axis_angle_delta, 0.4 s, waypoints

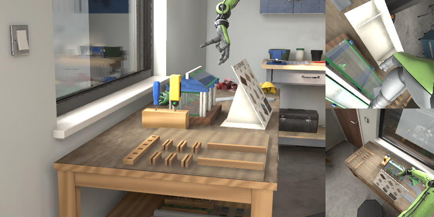R 545 -412 297, 76 -4 -65, -52 57 -63, 96, tips 15 -12 123, 23 105 125, 7 106 125, -10 40 66. Base. Camera 1686 1387 451, -43 -88 -19, -90 44 0

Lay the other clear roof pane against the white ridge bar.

position: -0.1 0.0 3.9; rotation: -0.95 0.26 -0.14 0.8; thumb: 0.0 0.0 0.0; index: 0.0 0.1 0.0; middle: 0.0 0.0 0.0; ring: 0.0 0.0 0.0
base: 0.0 0.0 0.0
